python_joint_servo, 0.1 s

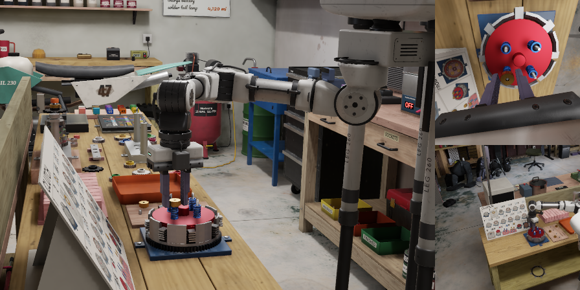R joints 46 94 -87 101 94 -92 -34, 747 46 109, -1 0 -100, -100 1 1, 31. Torso joints 673. Base. Camera 1221 1221 511, -43 -88 -22, -90 43 2
arm.servo_j([0.795, 1.634, -1.525, 1.763, 1.649, -1.604, -0.585])
arm.gripper.move(0.031)
torso.move(0.673)
base.move(0.000, 0.000, 0.000)

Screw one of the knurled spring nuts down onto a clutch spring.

arm.servo_j([0.794, 1.638, -1.517, 1.765, 1.649, -1.611, -1.103])
torso.move(0.668)
